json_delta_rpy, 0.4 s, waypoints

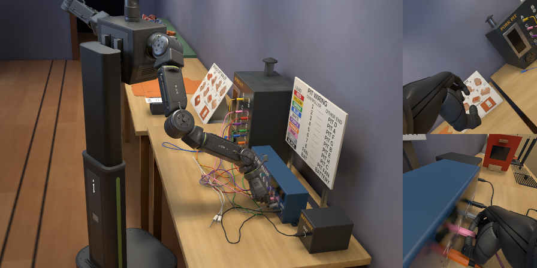R 232 -666 39, 51 -13 -85, -51 -84 -19, 4, tips 13 28 90, 15 51 91, 5 38 53, -9 36 47, -18 35 42. L 400 298 353, 29 -17 -94, -82 47 -34, 13, tips 14 -22 90, 14 -58 92, 5 -37 62, -8 -34 55, -18 -33 50. Base. Camera -1005 -1518 994, 64 65 -42, 73 -68 5

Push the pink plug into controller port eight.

{"right": {"position": {"x": -9.4, "y": -4.2, "z": 18.1}, "rotation": {"roll": 0.5, "pitch": 0.2, "yaw": 0.5}, "grip": 0.09, "thumb": {"thumb_x": 0.4, "thumb_y": -2.8, "thumb_z": 0.0}, "index": {"index_x": 0.0, "index_y": 2.8, "index_z": -0.1}, "middle": {"middle_x": 0.0, "middle_y": -1.0, "middle_z": 4.0}, "ring": {"ring_x": 0.0, "ring_y": -1.0, "ring_z": 4.0}, "little": {"little_x": 0.0, "little_y": -1.0, "little_z": 3.0}}, "left": {"position": {"x": -0.4, "y": 0.0, "z": 0.1}, "rotation": {"roll": -0.1, "pitch": -0.1, "yaw": 0.0}, "grip": 0.17, "thumb": {"thumb_x": 0.0, "thumb_y": 0.2, "thumb_z": 0.0}, "index": {"index_x": 0.0, "index_y": -0.2, "index_z": 0.0}, "middle": {"middle_x": 0.0, "middle_y": 0.3, "middle_z": -0.2}, "ring": {"ring_x": 0.0, "ring_y": 0.0, "ring_z": -0.3}, "little": {"little_x": 0.1, "little_y": -0.1, "little_z": 0.1}}}
